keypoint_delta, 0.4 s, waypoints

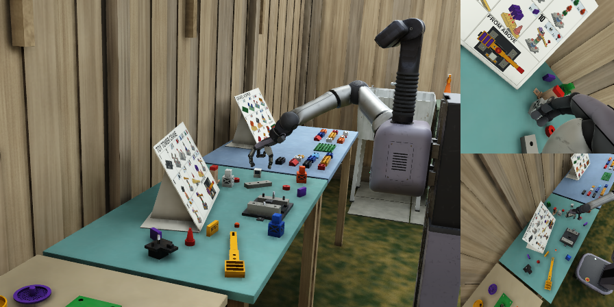R 136 533 1936, 0 100 0, -92 1 38, 53, tips 12 6 104, 20 72 105, 6 72 106, -9 34 55. Base. Camera 651, 1 25 97, 100 -4 0

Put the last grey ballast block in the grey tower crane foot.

R501545589472501464524499540t500499500i500500500m500500500r500500500 B500500500
